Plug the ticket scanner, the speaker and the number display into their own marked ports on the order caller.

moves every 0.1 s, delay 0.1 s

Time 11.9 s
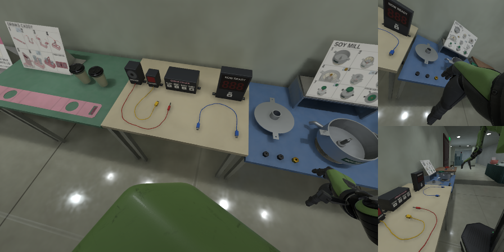C559 R601632271500600500558500581096t515488623i521606624m504606625r487607622e612519228 E536559

hold
Rm500498500
Ri498500500m500481499r500489501
Ri496500500m500456485r500458494
Ri495500500m502444462r502436467
Rm502457456r503448447
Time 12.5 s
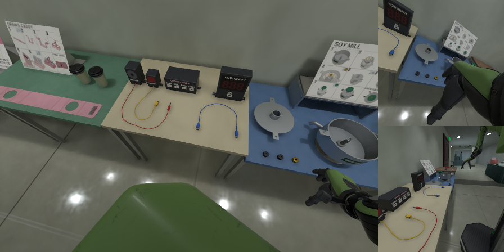C559 R601632271500600500558500581081t515488623i518606624m504563611r488565615e612519228 E536559

Ri498500500m502481468r502476456
Rm501495486r501496478
Rm500499493r500499493
Rm500500495r500500495
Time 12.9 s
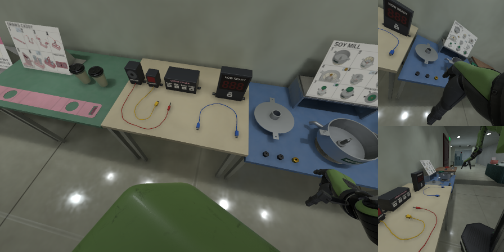C559 R601632271500600500558500581072t515488623i516605624m506543578r490540570e612519228 E536559

B501500505
B505500517
B510500534
R500500503 B515501550
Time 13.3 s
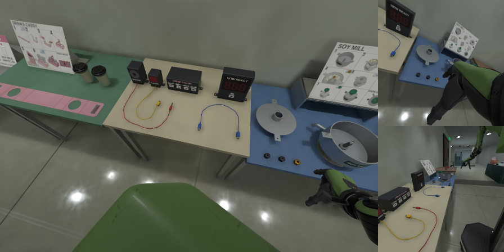C559 R601632271500600500558500581072t515488623i516605624m506544574r490540567e613519229 E536559

B518501562
B521501570
B521501572
R499500500 B520501571
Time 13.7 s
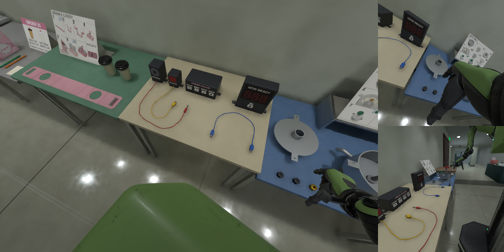C559 R601632271500600500558500581072t515488623i516605624m506544574r490540567e611519224 E536559

B519501564
B516501553
B511501539
B506500522
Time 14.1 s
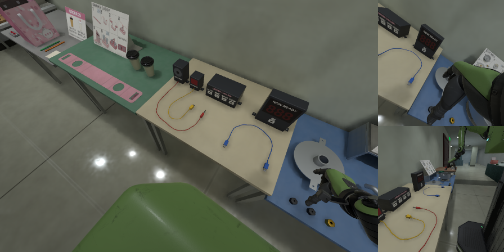C559 R601633270500600500558500581072t515488623i516605624m506544574r490540567e612519228 E536559

R499499497 B502500508
B500500505
R500499498 B500500513
B500500523
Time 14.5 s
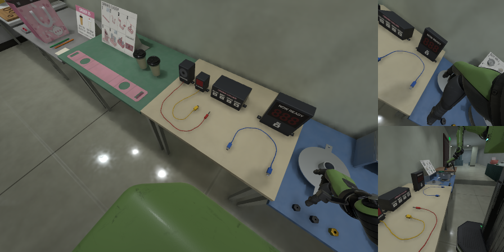C559 R601632271500600500558500581072t515488623i516605624m506544574r490540567e612519229 E536559

B500500532
B500500539
B500500546
B500500552
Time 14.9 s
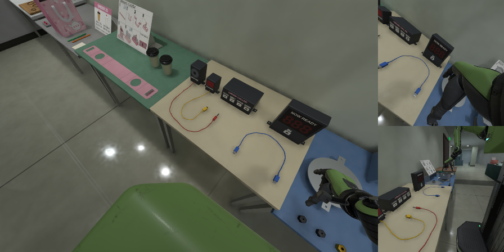C559 R601632271500600500558500581072t515488623i516605624m506544574r490540567e612519226 E536559

R500500501 B500500559
B500500565
R499500502 B500500570
B500500574
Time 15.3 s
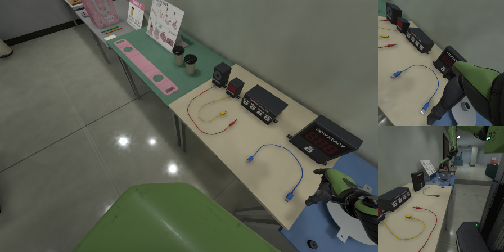C559 R601632271500600500558500581072t515488623i516605624m506544574r490540567e612519225 E536559

B500500578
B500500582
B500500585
B500500586
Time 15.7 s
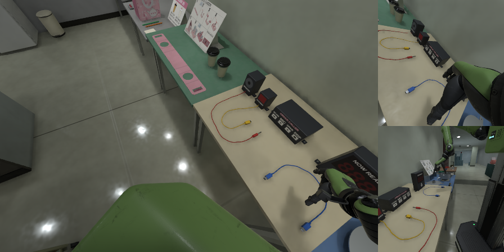C559 R601632271500600500558500581072t515488623i516605624m506544574r490540567e612519225 E536559

B500500588
B500500589
B500500589
B500500587
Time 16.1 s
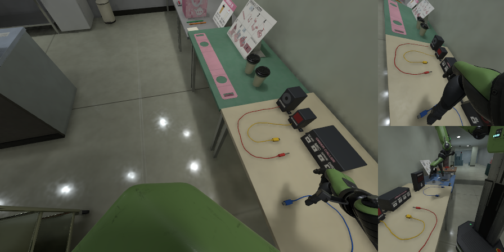C559 R601632271500600500558500581072t515488623i516605624m506544574r490540567e612519229 E536559

B500500585
B500500583
B500500580
B500500575
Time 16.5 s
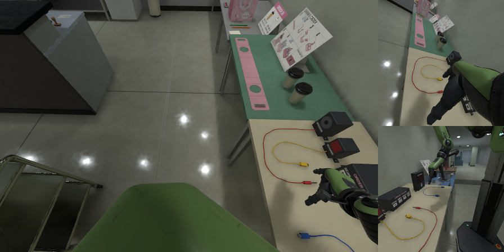C559 R601632271500600500558500581072t515488623i516605624m506544574r490540567e612519226 E536559

B500500570
B500500565
B500500560
B500500553
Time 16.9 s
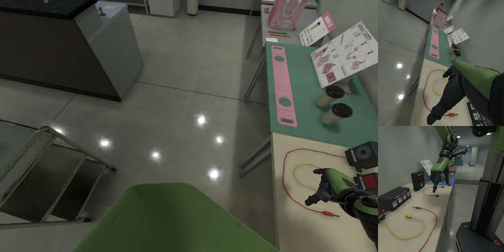C559 R601632271500600500558500581072t515488623i516605624m506544574r490540567e612519227 E536559

B500500546
R500500499 B500500539
B500500532
B500500524
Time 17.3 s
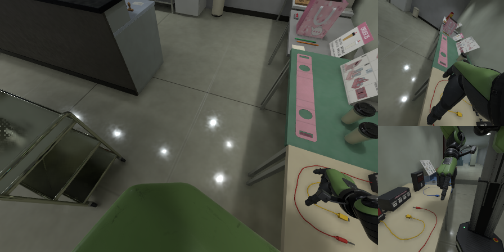C559 R601632271500600500558500581072t515488623i516605624m506544574r490540567e612519228 E536559

B500500516
R500500499 B500500508
hold
hold
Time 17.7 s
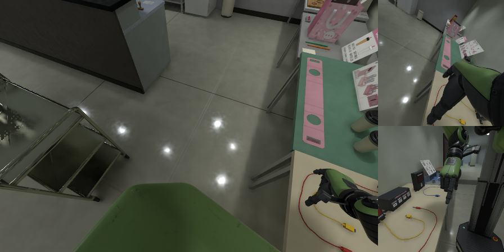C559 R601632271500600500558500581072t515488623i516605624m506544574r490540567e612519228 E536559

hold
hold
hold
E491499
E472496
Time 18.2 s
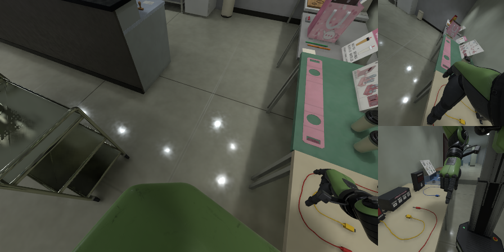C559 R601632271500600500558500582072t515488623i516605624m506544574r490540567e612519229 E535559

E443493
E412489
E382485
E358482
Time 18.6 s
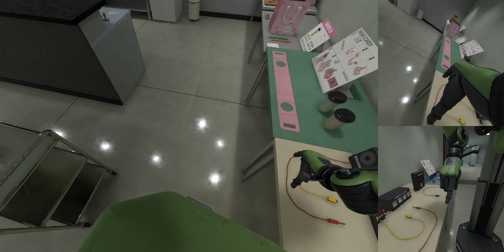C557 R585633300500600500531500595072t515488623i516605624m506544574r490540567e608520263 E518556

E341480
E332479
E330479
E338479
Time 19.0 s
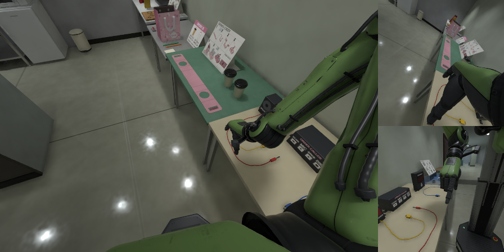C552 R524635338500600500464500593072t515488623i516605624m506544574r490540567e565521324 E479552

E353481
E375484
E404488
E437492
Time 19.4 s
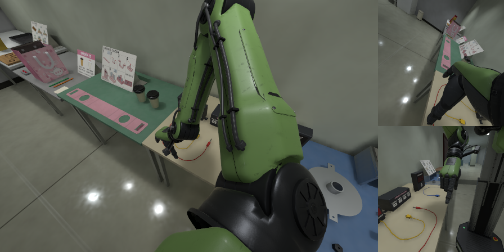C548 R462636334500600500419500559072t515488623i516605624m506544574r490540567e505523345 E447547

hold
hold
hold
hold
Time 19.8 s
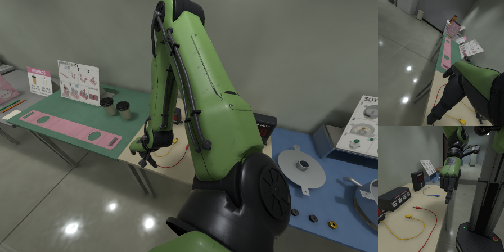C547 R451636329500600500413500550072t515488623i516605624m506544574r490540567e492523345 E440547

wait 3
R500502500
R500508500e500508500
R500515500e501516500
R500523499e497521499
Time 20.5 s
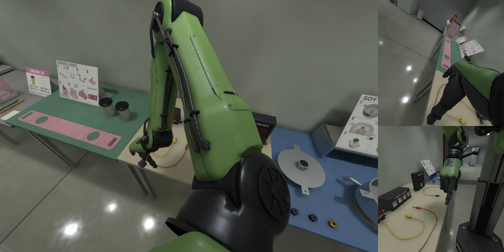C547 R451636330500600500413500550072t515488623i516605624m506544574r490540567e492522345 E440547

R500527500e492524498
R499529500e492525498
R499527499e495524499
R500525499e498524500
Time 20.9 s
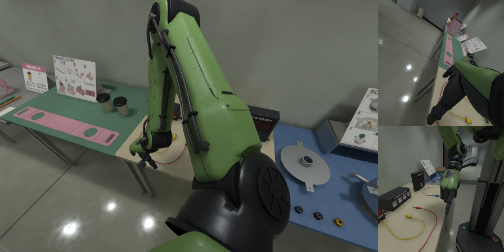C547 R451638329501600500413501550072t515488623i516605624m506544574r490540567e489523345 E440547

R501524499e500523500
R500524500e500523500
R500524500e499523500
R499523500e501523500
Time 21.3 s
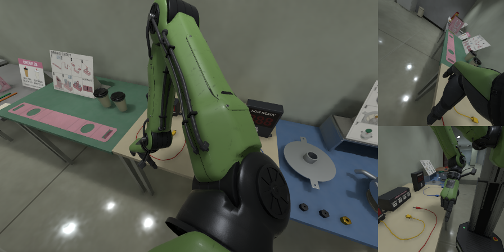C547 R451637329501600500413501550072t515488623i516605624m506544574r490540567e490522345 E440547

R500519499e507522502
R500512499e508516502
R501505500e504507501
hold
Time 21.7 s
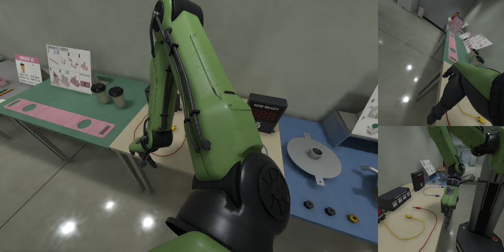C547 R451636329500600500413500550072t515488623i516605624m506544574r490540567e491523345 E440547

hold
hold
R500500500
R502500503501500500500t500506502i499494502
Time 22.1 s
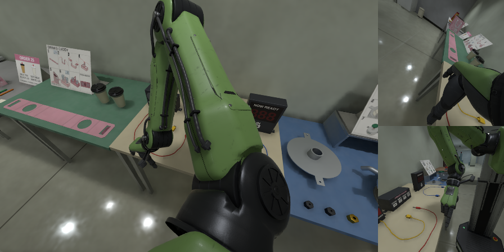C547 R451636329500600500413500550072t515488623i516605624m506544574r490540567e492523345 E440547

R506500509503500501500t500512501i499489501
R512500516505499502500t500511501i500488501
R517501523508499502500t500511500i500489500
R520502528511498502500t500510500i500489500
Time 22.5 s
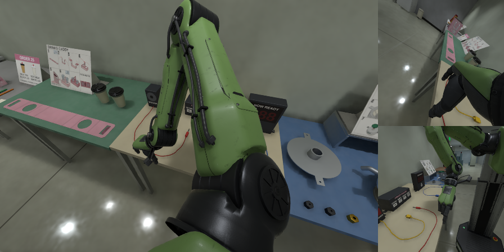C547 R455636336498600507413495548053t515500624i515592625m506544574r490540567e507529351 E440547

R520503529513497500500t500512500i500488500
R519503529515497498500t500512500i500488500
R518502529516497497500t500511500i500494500
R517502530516498496500t500503500i500495500
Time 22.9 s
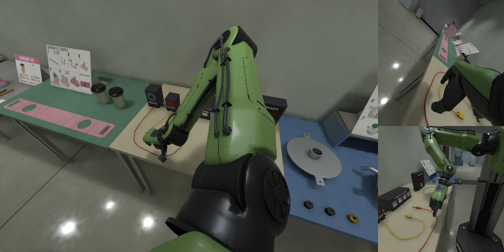C547 R463637349498596527411487543032t515514625i515579625m506544574r490540567e533543352 E440547

R517503531516499495500t500502500i500497500
R517503531516500494500t500502500i500497500
R515503531515501494500t500503500
R514503530514502494500t500506499i500493499m500500499r500500499
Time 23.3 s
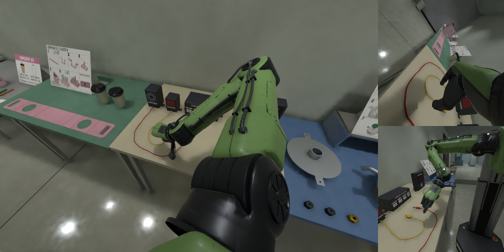C547 R470638362505588546409484539028t515517625i515576625m506544574r490540567e551561347 E440547

R512504531513503493500t500501500i500499500m501500500
R509506530512503492500m500500501
R505507530511503491500t500499500m500500501
R501508529509503490500
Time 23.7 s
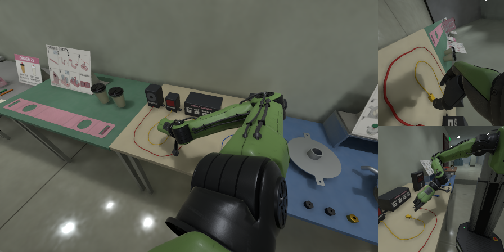C547 R475641375517578560410488541026t515518624i515574625m506544575r490540566e560584337 E440547

R496508527508502489500
R491507523506500490500
R490505516503499492500
R492502509502499495500
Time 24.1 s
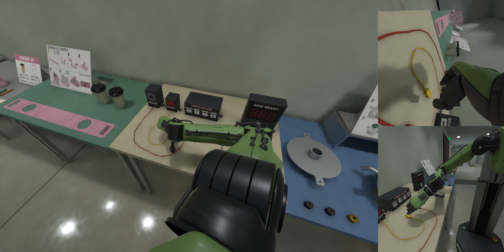C547 R473644384528570566409497542025t515519624i515575625m506544575r490540566e554606328 E440547

R497500504
R500499502501500499500
hold
R500500500500500500500
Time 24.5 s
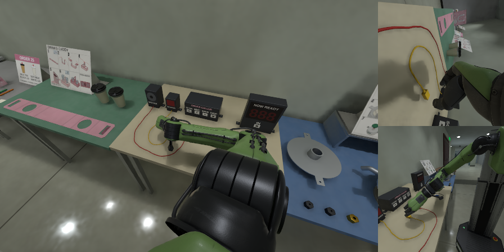C547 R472644386529569566409499541025t515519624i515575625m506544575r490540566e551608328 E440547

R501503502t500505500i500495500
R505511508
R507519512499500500500t500505500i500495500
R507524511498500500500t500501500i500498500
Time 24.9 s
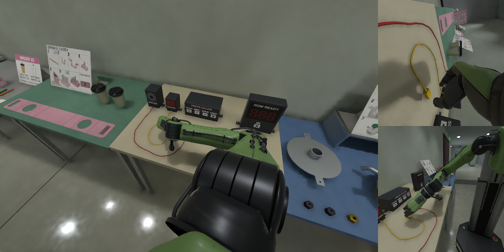C547 R473648388529570566409499541019t515523624i515570626m506543575r490540566e552608327 E440547

R504523507497500500500t500505499i500494499m500500499
R502516503t500499500i500499500
R500508500t500505499i500494499m500500499
Rt500499500i499500500m500500501
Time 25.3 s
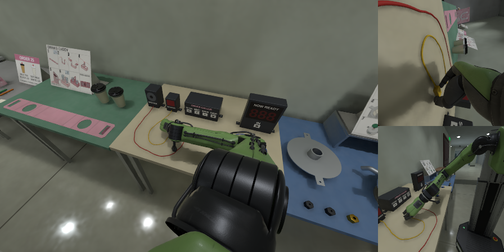C547 R474656390529571564409500541014t515526624i515566625m506543574r490540566e551611325 E440547

Ri500501500m500500501
Rt500499501
R500500500
Rt500503500i500496500
Rt500505500
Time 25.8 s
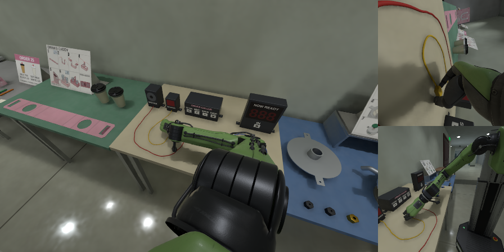C547 R474656390529571564409500541015t515526624i516567625m506543574r490540566e551611325 E440547

Rt500505500
Rt500504500i500496500
Rt500504500i500496500
Rt499504500i500496500
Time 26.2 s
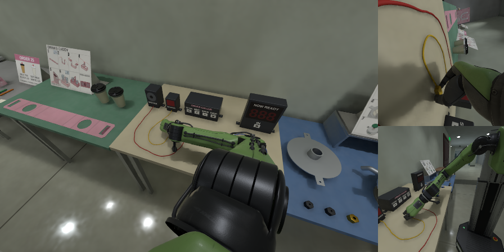C547 R474656390529571564409500541007t515531624i516562625m506543574r490540566e551611325 E440547

Rt500499500i500499500
Rt500504498i501495498m500500499
Rt501510497i501489497m500500497r500500497
Rt501515495i502487495
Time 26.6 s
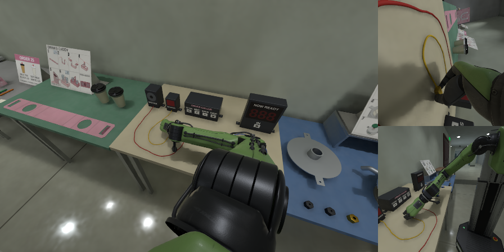C547 R474656390529571564409500541006t515531624i516561625m506544574r490540565e551611325 E440547

Rt501514496m500500497r500500497
Ri502487496m500500497r500500497
Rm500500497
Rm500500497r500500497
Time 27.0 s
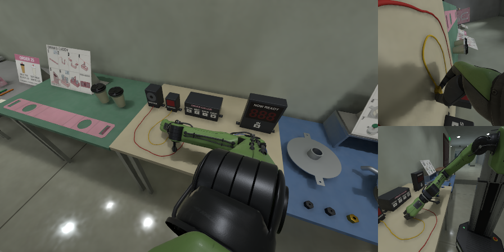C547 R474656390529571564409500541005t515532624i516560625m506544570r490540561e551611325 E440547

Rm500500497r500501497
hold
Rt502514496m500500497r500501497
hold
Rm500500497r500501498
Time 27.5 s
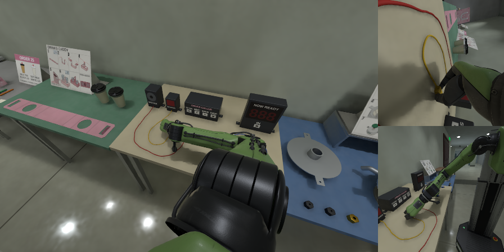C547 R474656390529571564409500541005t515532624i516560625m507544566r490542557e551611325 E440547

hold
hold
R499500499m500501498r500501500
hold
hold
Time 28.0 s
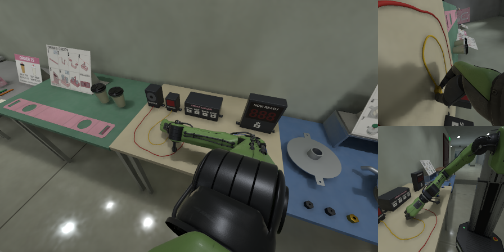C547 R474656390529571564409500541005t515532624i516560625m507545562r490543556e551611325 E440547

hold
R499498500
R499493500e500493500
R500484500e500485500
R500478500e500478500
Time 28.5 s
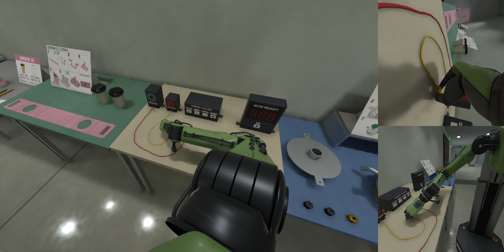C547 R474655390529571564409500541005t515532624i516560625m507545562r490543556e551611325 E440547

R500478500e500478499
R500484500e499483499
R500492500e500491499
hold
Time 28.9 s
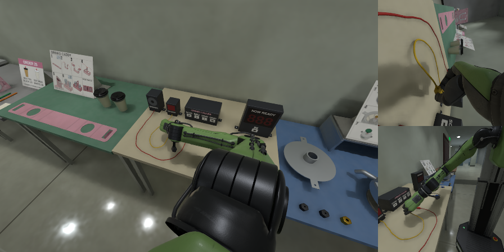C547 R474656390529571564409500541005t515532624i516560625m507545562r490543556e551611325 E440547

hold
hold
R508500502501499500500
R517499505501497500500
R524499506501493500500
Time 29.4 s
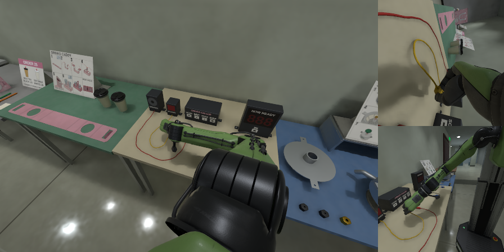C547 R478655391528571565408500540005t515532624i516560625m507545562r490543556e555607327 E440547

R524499504499490500500
R518501500498491499500
R510502497497493499500
R504501497
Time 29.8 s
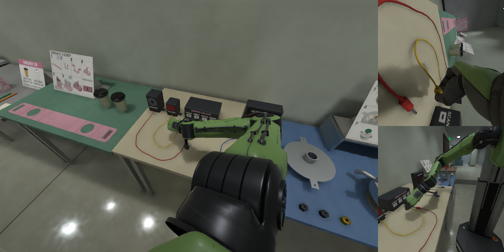C547 R484656392521572567404501529005t516532624i516560625m507545562r490543556e561588334 E440547

hold
R501500499
hold
hold
